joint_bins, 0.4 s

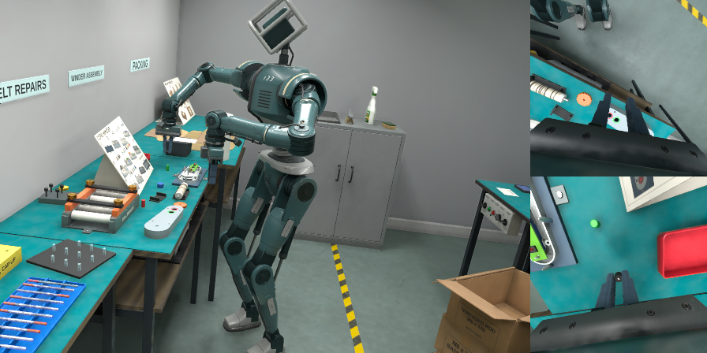R joints 92 76 -122 110 -101 62 -26, 366 -388 71, 0 0 -100, 89 -46 0, 13. L joints 59 56 -69 116 -107 93 -138, 398 239 144, 0 0 -100, 23 97 0, 27. Torso joints 457. Base. Camera 991 1621 644, -48 -82 -30, -88 47 12

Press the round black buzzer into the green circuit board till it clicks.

134 102 118 174 104 134 209 18 128 128 128 128 128 128 128 62 128 128 128 128
